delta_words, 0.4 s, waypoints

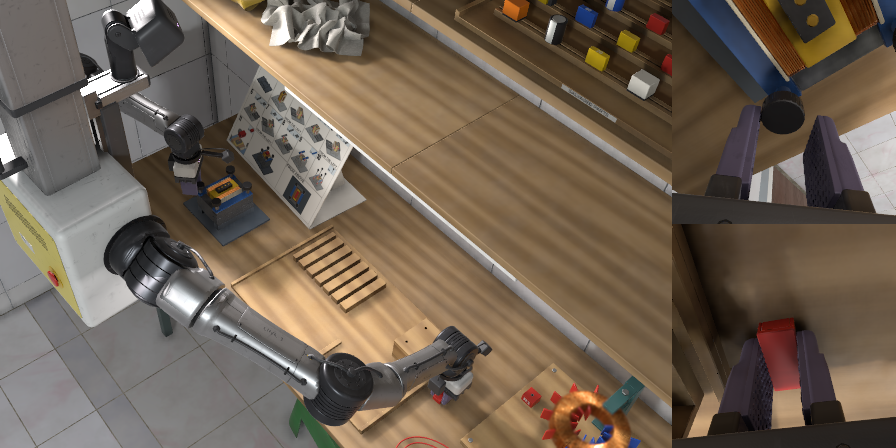R 291 1528 875, 0 100 0, 70 0 -71, 20. L -322 1434 1410, 0 100 0, -9 0 -100, 32. Base. Camera 1544, 3 74 67, 100 -3 0

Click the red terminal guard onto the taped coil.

R left 1 up 26 near 1 tipaway 0 close 19 L right 35 away 9 tipaway 0 close 1 B500500500
